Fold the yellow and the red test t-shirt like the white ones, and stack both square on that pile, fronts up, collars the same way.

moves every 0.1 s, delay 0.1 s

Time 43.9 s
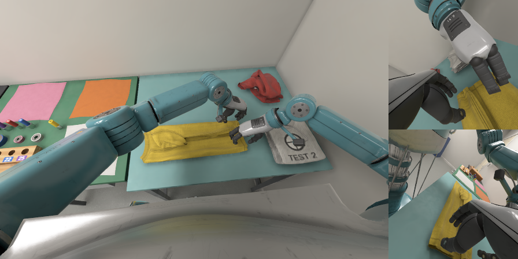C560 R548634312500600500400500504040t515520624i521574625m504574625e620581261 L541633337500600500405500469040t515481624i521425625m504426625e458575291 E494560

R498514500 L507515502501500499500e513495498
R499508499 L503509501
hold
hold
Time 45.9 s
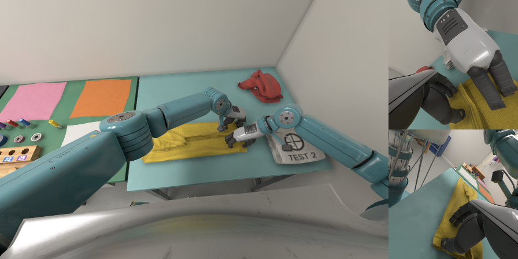C560 R546644313500600501400500504040t515519624i521574625m504574625e616587261 L543644336501600501405501469040t515481624i521425625m504426625e465576289 E494560

Li500501501
hold
Lm500499501
Rt500503500i500497500m500497500 Lt501496500i500506500m501503501
R500502500t500505500i500495500m500495500 Lt500494499i500508499m501505500
R499502500 L499503500i500509499m500506500
R498503500t500504500i500495500m500495500 Lt500494500i500508500m500506500
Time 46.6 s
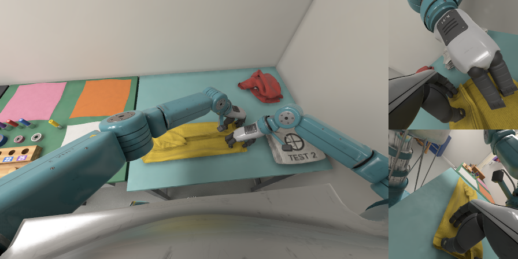C560 R546644313500600501400500504036t515521624i521572625m504572625e616587261 L543644336501600501405501469035t515479625i521430626m504428626e465576289 E494560

R498502500t500504500i500495500m500495500 Li500506500m500505500
R498502500t500504500i500495500m500495500 Li500506500m500505500
R498503500t500504500i500495500m500495500 Lt501494500i500507500m500505500
R498503500t500505500i500495500m500495500 Lt501494500i500506500m500505500
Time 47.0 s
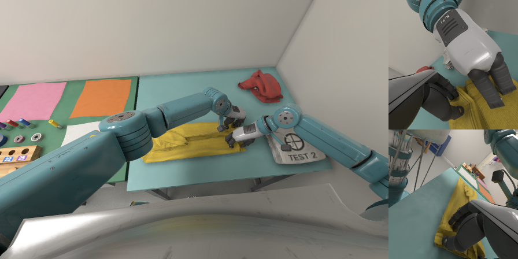C560 R545644313500600501400500504027t515524624i521566625m504566625e615587261 L543644336501600501405501469023t515475625i521438626m504435625e465576289 E494560

Rt500505500i500494500m500495500 Lt500493499i500507499m500505500
R499503500499500500500t500505500i500494500m500495500 Lt500493499i500508499m500505500
R498503500t500506500i500494500m500495500 Lt500493499m500505500
Rt500506500i500494500m500495500 Li500506499m500505500
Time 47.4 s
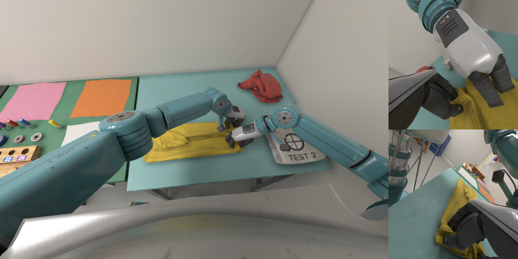C560 R545644313500600501400500504018t515527625i521560626m504560625e615587261 L543644336501600500405501469011t515470625i521445626m504442625e464576289 E494560

Rt501507500i500493500m500495500 Lt501496500i500506499m500505500
Rt501503499i500493499m500495500 Lt501499500m500505500
R501502500t501502499i500492498m500494499 Lm500505500
Ri500492498m500494500 Li500504499m500506500
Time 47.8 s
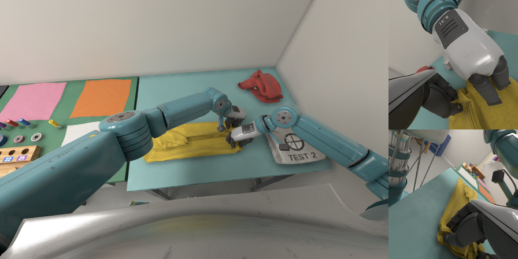C560 R544644313501600500400500504010t514530625i521555627m504555626e615588262 L543644336501600501405501469006t514469625i521449626m504447626e464576289 E494560

Rm500494500 Lm500506500
Rm500495500 Lt502480494i498511495m500505496
Rt502519495i498489496m500495497 Lt504465486i497520490m501509493
Rt504534487i497481490m501490493 Lt506456478i496526485m501512491
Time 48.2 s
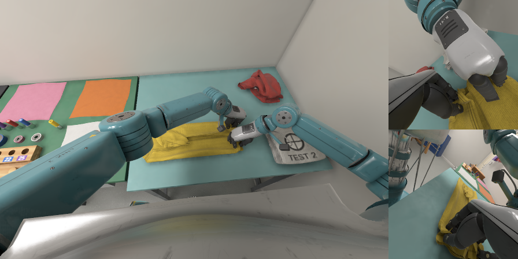C560 R544643313500600500400500504006t514529625i522550625m504550626e615588262 L543644336501600501405501469004t514470625i521451625m504451626e465576289 E494560

Rt506542480i496475486m501487491 Lt506457479m501513493
Ri497475486
hold
Rt506539480i496474485m500485491 Li496528484
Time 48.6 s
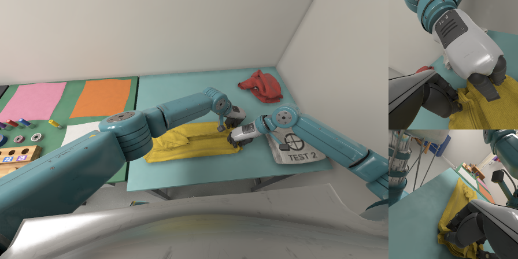C560 R544644313500600500400500504001t515533624i521549625m505550626e615588261 L543644336501600500405501469002t514467625i522451625m504451625e464576289 E494560

R500502499t506540480 L499502501t506458478
R498499499m500484491 L497499500
R496494498 L494494500m502513492
R493488498i496473485 L491488500499500501500
R491483498t506540480 L488483500
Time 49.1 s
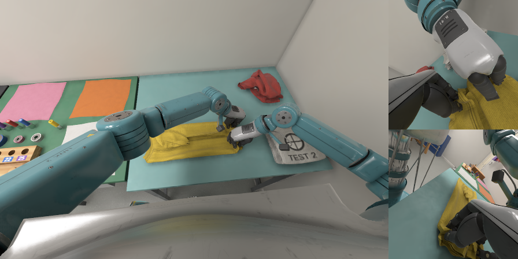C560 R544643312500600500400500504001t514533624i521549625m504551626e614588261 L542643336500600500405501469001t514467625i521450625m503451625e462576290 E494560

R489481498m501483491 L486480499
R486479497 L484478499
R484478497 L483478499500501499500e472490510
R483478498500500499500t506542479 L482478499e472489509
